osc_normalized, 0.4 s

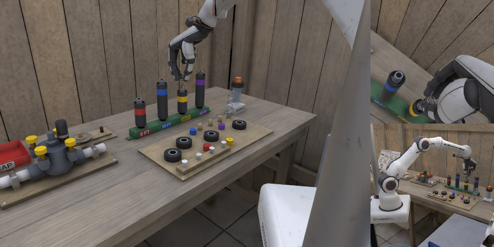R 721 425 967, 0 1 -100, 59 80 1, 15, tips 21 48 176, 34 82 178, 9 88 177, -14 60 80, -31 60 72. Base. Camera -270 280 1218, 90 12 -41, 13 -99 1

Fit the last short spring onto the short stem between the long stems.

[-0.005, 0.002, -0.197, 0.000, 0.000, 0.000, 0.99, 0.000, 0.000, 0.000, 0.000, 0.000, 0.000, 0.000, 0.000, 0.000, 0.000, 0.000, 0.000, 0.000, 0.000, 0.000, 0.000, 0.000, 0.000]
